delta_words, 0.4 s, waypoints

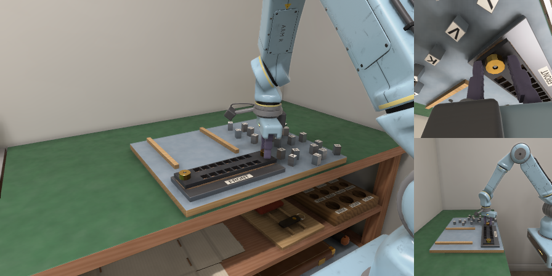R 147 303 693, 0 100 1, -1 1 -100, 33. Camera 363, 0 37 93, 100 0 0

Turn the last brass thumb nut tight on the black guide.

R left 13 near 6 ccw 51
